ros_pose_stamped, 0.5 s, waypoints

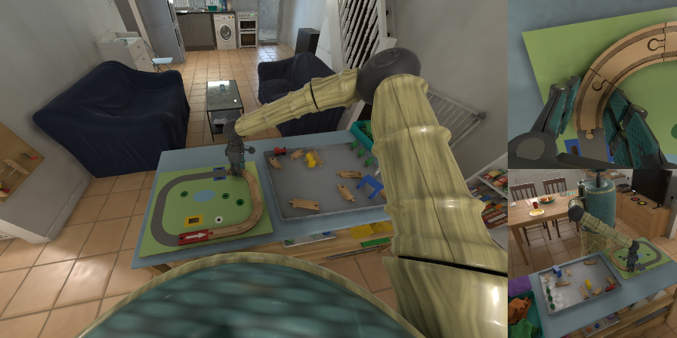R 692 135 36, 0 -1 -100, -99 17 0, 43. Base. Camera 129 7 660, 68 6 -74, 9 -100 0
pose: {position: {x: 0.6918, y: 0.1346, z: 0.0358}, orientation: {x: 0.646, y: -0.763, z: 0.002, w: 0.002}}
gripper: {position: 0.0428}
base: {forward: 0.0000, left: 0.0000, turn_left: 0.000}

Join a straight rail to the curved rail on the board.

pose: {position: {x: 0.6915, y: 0.1343, z: 0.0404}, orientation: {x: 0.646, y: -0.763, z: 0.002, w: 0.002}}
gripper: {position: 0.0560}
base: {forward: 0.0001, left: 0.0000, turn_left: 0.000}
